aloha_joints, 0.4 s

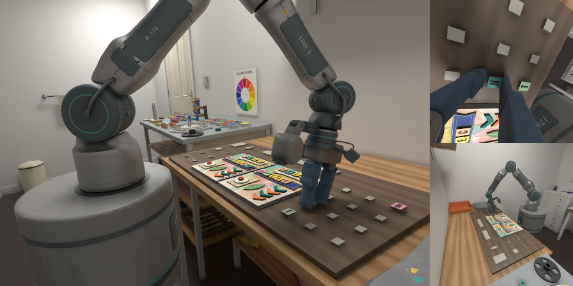R joints 11 40 107 -10 48 -110, 485 -120 33, -27 -8 -96, -92 -28 29, 31. Torso joints 136. Camera 186 -606 319, 17 96 -23, 98 -19 -7
[0.189, 0.703, 1.864, -0.178, 0.838, -1.923, 0.34, 0.136]

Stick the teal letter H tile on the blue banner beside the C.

[0.188, 0.704, 1.864, -0.181, 0.838, -1.929, 0.22, 0.136]
